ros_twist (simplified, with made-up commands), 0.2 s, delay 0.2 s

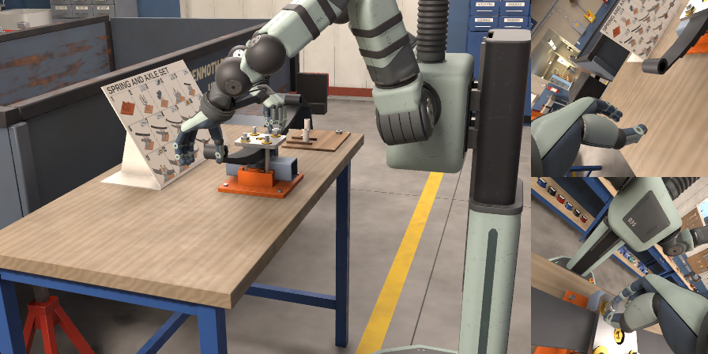R 440 -48 945, -4 2 -100, -91 42 4, 9, tips 13 25 105, 13 56 105, 5 37 62, -8 34 55. L 433 381 998, 0 -1 -100, -97 25 0, 40, tips 37 -22 103, 17 -75 105, 6 -75 107, -11 -74 102. Base. Camera -108 1451 1388, 34 -88 -34, -94 -35 -3

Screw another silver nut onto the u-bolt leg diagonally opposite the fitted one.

right_twist: {linear: {x: -0.001, y: 0.005, z: -0.001}, angular: {x: -0.01, y: 0.00, z: -0.46}}
right_gripper: {position: 0.000}
right_thumb: {thumb_x: 0.004, thumb_y: 0.017, thumb_z: -0.008}
right_index: {index_x: 0.004, index_y: -0.019, index_z: -0.008}
right_middle: {middle_x: 0.000, middle_y: 0.000, middle_z: 0.000}
right_ring: {ring_x: 0.000, ring_y: 0.000, ring_z: 0.000}
left_twist: {linear: {x: 0.000, y: 0.000, z: 0.000}, angular: {x: 0.00, y: 0.00, z: 0.00}}
left_gripper: {position: 0.040}
left_thumb: {thumb_x: 0.000, thumb_y: 0.000, thumb_z: 0.000}
left_index: {index_x: 0.000, index_y: 0.000, index_z: 0.000}
left_middle: {middle_x: 0.000, middle_y: 0.000, middle_z: 0.000}
left_ring: {ring_x: 0.000, ring_y: 0.000, ring_z: 0.000}
cmd_vel: {linear: {x: 0.000, y: 0.000}, angular: {z: 0.00}}
